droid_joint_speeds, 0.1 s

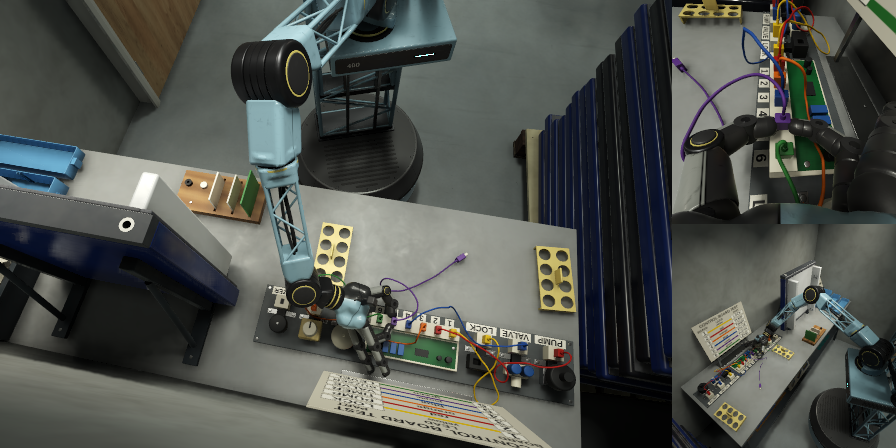R joints 35 66 21 82 54 49 -45, 865 -69 59, 36 76 -54, 91 -42 3, 13, tips 0 -21 157, 30 125 157, 0 15 159, -30 126 155. Torso joints 465. Base. Camera 993 -209 1140, -36 3 -93, 15 99 -3

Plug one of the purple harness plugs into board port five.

[0.01, -0.06, 0.01, 0.04, 0.00, 0.01, 0.02, 1.00, 0.000, 0.000, 0.000, 0.000, 0.000, 0.000, 0.000, 0.000, 0.000, 0.000, 0.000, 0.000, 0.000, 0.000, 0.000, 0.00]
